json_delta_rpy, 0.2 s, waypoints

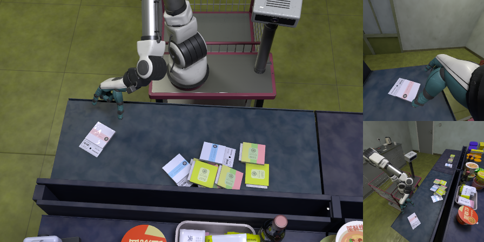R 572 -365 108, 44 -26 -86, -50 -87 1, 62, tips 15 -6 124, 15 99 125, 6 44 74, -10 41 66. Camera 1246 -88 1306, -46 -2 -89, -1 100 -2

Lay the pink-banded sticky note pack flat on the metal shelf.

{"arm": {"position": {"x": -5.0, "y": 4.2, "z": 8.0}, "thumb": {"thumb_x": 0.1, "thumb_y": 0.0, "thumb_z": 0.0}, "index": {"index_x": 0.1, "index_y": 1.0, "index_z": 0.0}, "middle": {"middle_x": 0.0, "middle_y": 0.0, "middle_z": 0.1}, "ring": {"ring_x": 0.0, "ring_y": 0.2, "ring_z": 0.0}}}
